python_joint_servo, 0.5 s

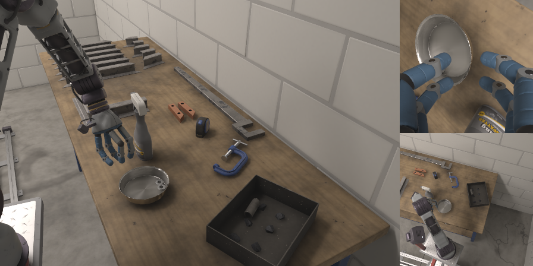R joints -56 33 116 149 -53 130, 558 295 993, 20 -46 -87, -59 65 -48, 36, tips 18 -26 147, 18 25 147, -18 25 147, -18 -26 146. Torso joints 498. Base. Camera 504 -559 1623, 29 78 -55, 94 -34 0
arm.servo_j([-0.981, 0.575, 2.022, 2.593, -0.926, 2.271])
arm.gripper.move(0.036)
arm.move_thumb(0.018, -0.026, 0.147)
arm.move_index(0.018, 0.025, 0.147)
arm.move_middle(-0.018, 0.025, 0.147)
arm.move_ring(-0.018, -0.026, 0.146)
torso.move(0.498)
base.move(0.000, 0.000, 0.000)

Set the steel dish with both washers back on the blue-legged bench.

arm.servo_j([-1.021, 0.513, 1.949, 2.657, -1.055, 2.214])
arm.gripper.move(0.076)
arm.move_thumb(0.018, -0.047, 0.147)
arm.move_index(0.018, 0.047, 0.147)
arm.move_middle(-0.018, 0.046, 0.147)
arm.move_ring(-0.018, -0.048, 0.146)
